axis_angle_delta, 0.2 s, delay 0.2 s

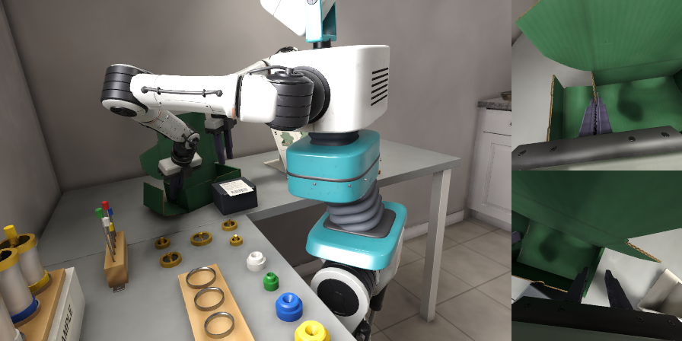R 510 -128 112, 7 -10 -99, -1 -99 10, 40. L 569 98 45, 52 -13 -84, -24 -97 0, 2. Base. Camera -226 771 441, 53 -79 -32, -84 -53 -9

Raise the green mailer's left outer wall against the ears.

right position: 0.0 0.3 -2.2; rotation: 0.47 0.23 -0.85 13.8
left position: 0.0 0.3 -0.8; rotation: 0.31 0.73 0.61 0.5; gripper: 0.0
base: 0.0 0.0 0.0
